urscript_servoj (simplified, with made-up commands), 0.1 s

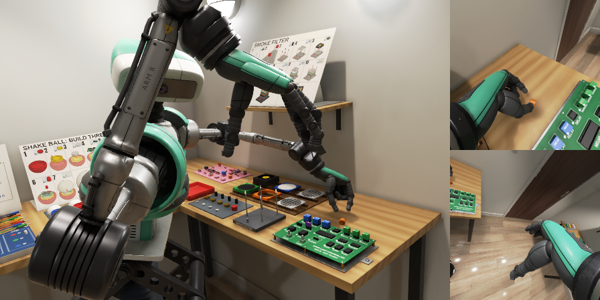R joints -21 80 95 117 99 -115 18, 299 -434 384, 0 -1 -100, 100 0 0, 96, tips 15 -12 123, 21 106 124, 4 106 125, -13 107 122, -28 104 102. L joints 89 44 -88 98 57 -53 81, 607 75 52, -1 -42 -91, -99 -14 8, 15, tips 15 -26 125, 16 -68 126, 6 -44 75, -10 -40 66, -21 -39 59. Torso joints 195. Base. Camera 216 -901 486, 4 98 -21, 99 -6 -9
right: servoj([-0.3667, 1.3945, 1.6623, 2.0398, 1.7210, -2.0083, 0.3163])
right: rq_move(0)
right: set_thumb([0.015, -0.012, 0.123])
right: set_index([0.021, 0.106, 0.124])
right: set_middle([0.004, 0.106, 0.125])
right: set_ring([-0.013, 0.107, 0.122])
right: set_little([-0.028, 0.104, 0.102])
left: servoj([1.5597, 0.7664, -1.5392, 1.7093, 0.9900, -0.9222, 1.4132])
left: rq_move(216)
left: set_thumb([0.015, -0.026, 0.125])
left: set_index([0.016, -0.068, 0.126])
left: set_middle([0.006, -0.044, 0.075])
left: set_ring([-0.010, -0.040, 0.066])
left: set_little([-0.021, -0.039, 0.059])
set_torso([0.195])
set_base([0.000, 0.000, 0.0000])

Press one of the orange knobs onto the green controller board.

right: servoj([-0.3670, 1.3947, 1.6620, 2.0398, 1.7200, -2.0081, 0.3154])
left: servoj([1.5007, 0.8261, -1.4979, 1.6257, 1.3060, -0.6889, 0.9863])
left: set_index([0.015, -0.068, 0.126])
left: set_middle([0.006, -0.044, 0.074])
set_base([0.000, 0.000, 0.0001])
